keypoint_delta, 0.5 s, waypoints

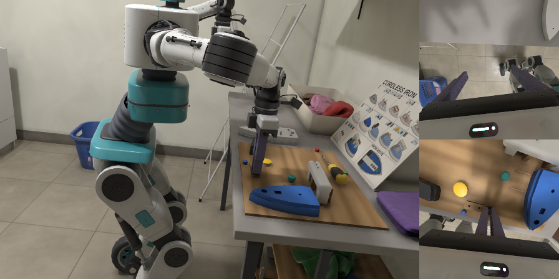R 176 417 891, 0 100 0, 6 0 -100, 8. L 63 240 1530, 0 100 0, 14 0 -99, 128. Base. Camera 451, 4 36 93, 100 -10 0

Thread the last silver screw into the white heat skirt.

R503460538498499493502499509 B500500500
